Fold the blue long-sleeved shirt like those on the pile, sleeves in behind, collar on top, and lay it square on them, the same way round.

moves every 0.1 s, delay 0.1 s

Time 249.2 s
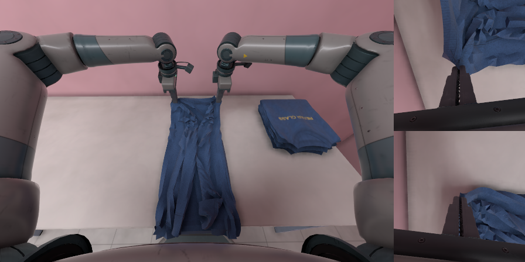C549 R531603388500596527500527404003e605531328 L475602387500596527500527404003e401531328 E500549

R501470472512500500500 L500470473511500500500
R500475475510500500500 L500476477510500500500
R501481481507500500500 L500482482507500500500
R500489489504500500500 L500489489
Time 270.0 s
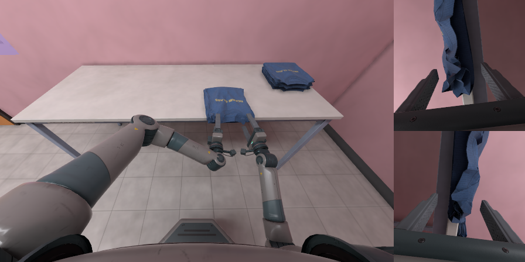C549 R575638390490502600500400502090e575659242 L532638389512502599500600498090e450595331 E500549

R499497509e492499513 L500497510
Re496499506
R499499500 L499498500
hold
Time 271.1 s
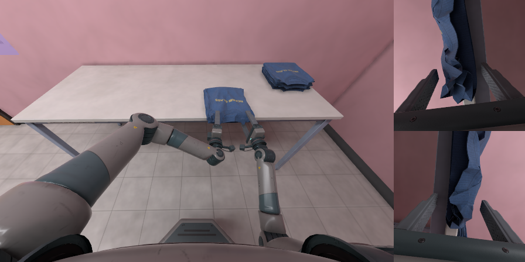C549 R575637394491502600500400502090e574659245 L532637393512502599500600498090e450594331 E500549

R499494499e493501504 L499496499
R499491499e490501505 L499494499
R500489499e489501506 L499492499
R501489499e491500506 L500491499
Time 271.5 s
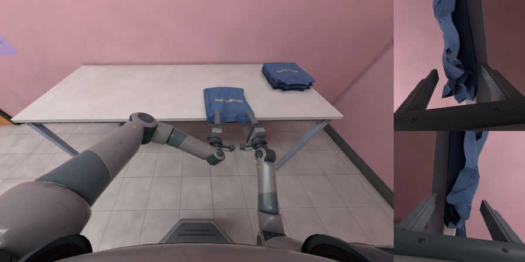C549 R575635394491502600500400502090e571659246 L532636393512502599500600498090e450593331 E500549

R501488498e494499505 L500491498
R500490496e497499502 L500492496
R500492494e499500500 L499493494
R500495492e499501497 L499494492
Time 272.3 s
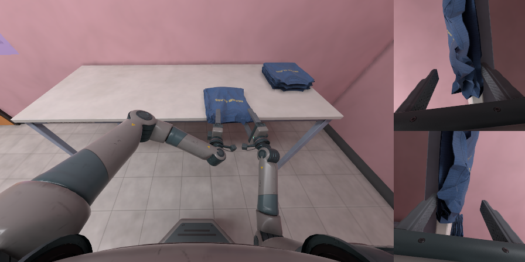C549 R576631391491502600500400502090e569660245 L532632390512502599500600498090e449591332 E500549

R499494499e499500503 L500492499
Re499500503
R499497499
R499498499
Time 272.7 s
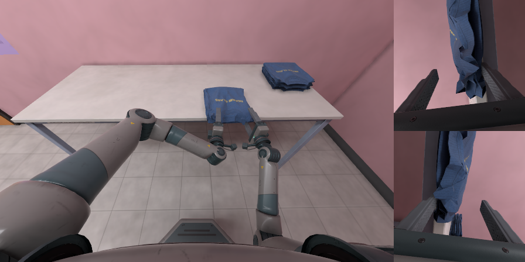C549 R576630391491502600500400502090e569660246 L532630390512502599500600498090e449590333 E500549

hold
hold
R499499499500499500460 L499499499500500500460
R499499499500499500460 L499499499500500500460
R500499499500500500460 L499499499500500500460
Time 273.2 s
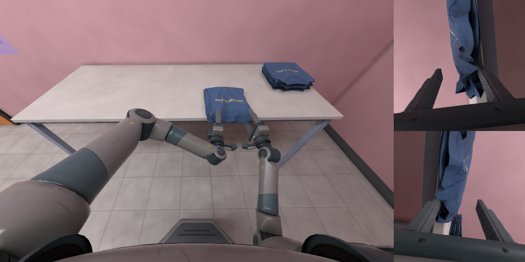C549 R576629391490502599500400502050e569660246 L532630390512502599500600498050e449590333 E500549

R500499499501500500460 L499499499500500500460
R499498499501500500490 L499499499500500500468
R499499499500500500495
R499498499500500500490
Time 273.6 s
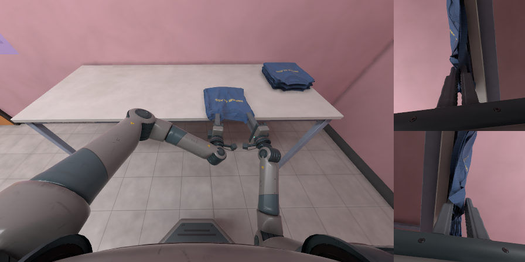C549 R576629390490502599500400502022e570660245 L532630390512502599500600498007e449590333 E500549

R499498500500500500495
R499498500500500499495
hold
R499499499500500500500
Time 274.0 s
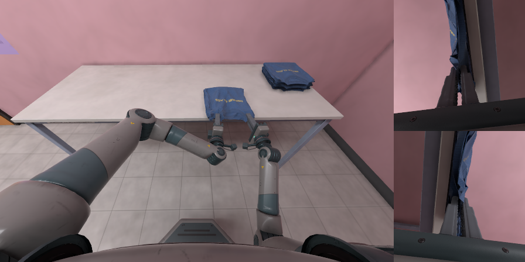C549 R576629391490502599500400502007e569660246 L532630390512502599500600498007e449590333 E500549

R499500499 L499500499
R500502499 L499501499
R500504499 L499503499
R500504499 L499504499
R499504499 L499505499
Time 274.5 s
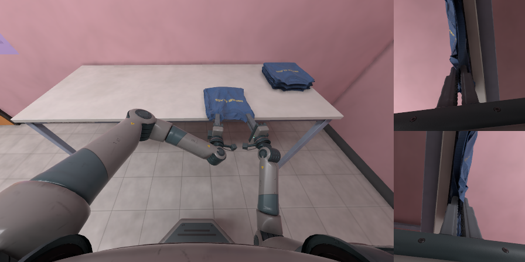C549 R576631391490502599500400502007e570660245 L532631390512502599500600498007e449591332 E500549

R499504499 L499505499
R499505499 L500505499
R499505499 L500504499
L500503499
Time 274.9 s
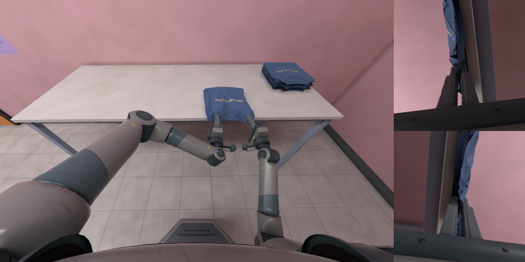C549 R576632391490502599500400502007e570660244 L532633390512502599500600498007e449592332 E500549

R499502499 L499502499
hold
hold
hold
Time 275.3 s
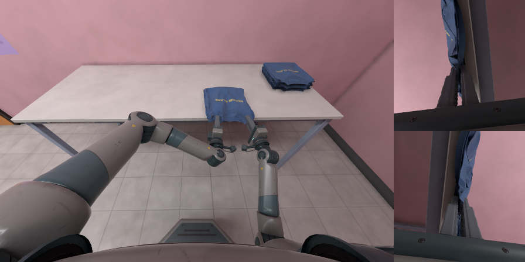C549 R576633391490502599500400502007e570660244 L532634390512502599500600498007e449593332 E500549

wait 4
R500492499499500500500 L499492499
R500483500498500500500 L499483500498500500500
R499472501497500499500 L499472501497500500500
R499465503497500499500 L499464503496500500500e493474509
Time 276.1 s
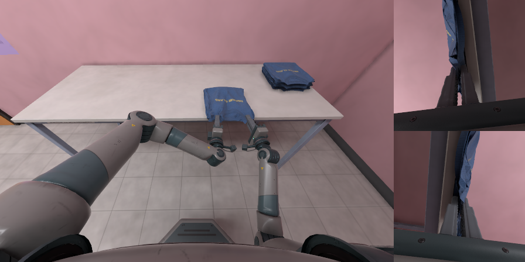C549 R576631391490504599500400504007e568659247 L532631390512503599499600497007e448590333 E500549

R499461506496500499500 L499460506496500501500e493470510
R499459509496500500500 L499459508496500501500e494470509
R499459511496500500500 L500460511496500501500e493471508
R500460513496500500500 L500460513497500500500e494472507
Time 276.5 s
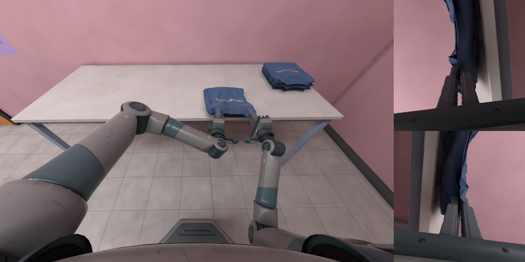C549 R576618393490508599499400508007e565657258 L532618392512508599499600492007e445580336 E500549

R500461514496500499500 L499460515497500500500e493470507
R500461516496500500500 L499461515496500500500
R499461517496500500500 L499462516496500500500
R499461518496501500500 L499462517496500500500
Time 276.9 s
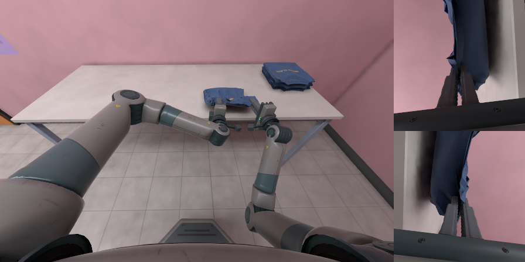C549 R576607398490512599499401512007e565654269 L532607397512512599498599488007e444572338 E500549

R499462519496501499500 L499463519496500501500
R499464520496500499500e506475544 L499464521496500501500e496471503
R500465522497500499500e509474542 L499465522e497472502
R500465523497500500500e530473538 L500466523497500500500
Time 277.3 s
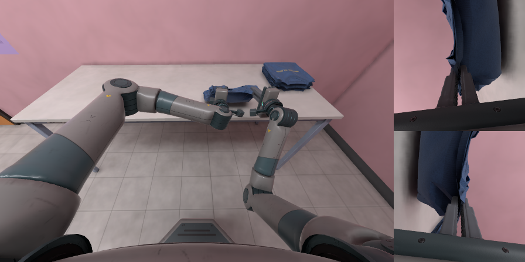C549 R576593405490517598498402517007e566644288 L532593404512518598497598483007e442560339 E500549

R500467525496500500500e546471535 L499468525496500500500
R500468526496500499500e548468533 L499468527496500500500
R500471528496500499500e535466533 L499470528496500500500
R499472530496500500500e520466534 L499471530496500500500
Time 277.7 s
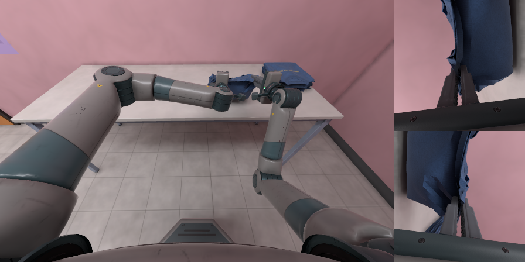C549 R576583413491521597498402521007e577637297 L532584412512521597497598479007e441554339 E500549

R498474531497500500500e511466534 L499474531496500501500
R499475532497500500500 L499475532
R499477533497500499500 L499477533497501500500
R499477534497500499500 L499478534497501500500
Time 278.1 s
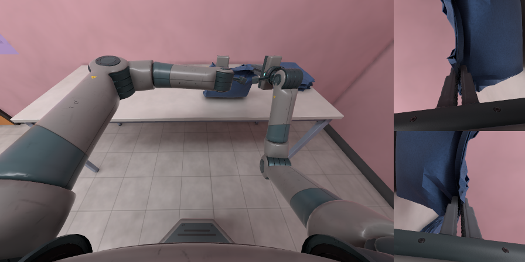C550 R576574426491526596498403526007e583622311 L532574425511526596496597474007e443546339 E500549

R498479535497500499500 L499480535497500500500
R498480536498500500500e500464525 L499481536497500500500
R499483537498500500500e505464523 L499483536
R499485536498500500500e514463519 L499484536498500500500
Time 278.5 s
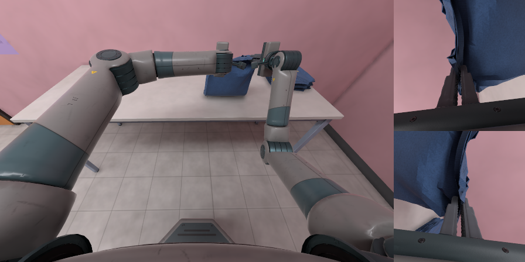C550 R576567438491530595497404529007e583610320 L532568438511530595496595470007e448543338 E500549

R499488530e518467515 L500488530
R500491522499500500500e519473510 L499491523
R500494512e513484505 L499494512
hold
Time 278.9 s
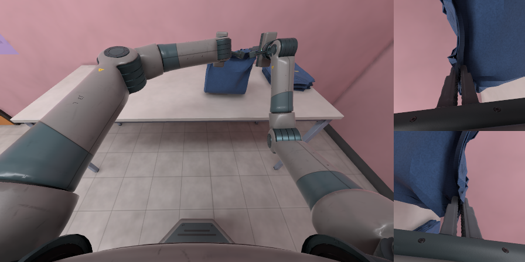C550 R576564449491532594497405532007e589601324 L532564448511532594496595469007e453542338 E500549

hold
hold
R499498498
L499499498
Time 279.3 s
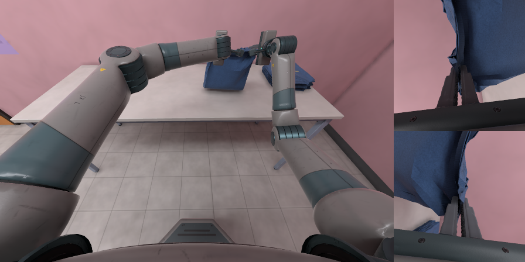C550 R576564450491532594497405531007e589600324 L532564449511531594496595469007e453542338 E500549

hold
hold
hold
R499497498
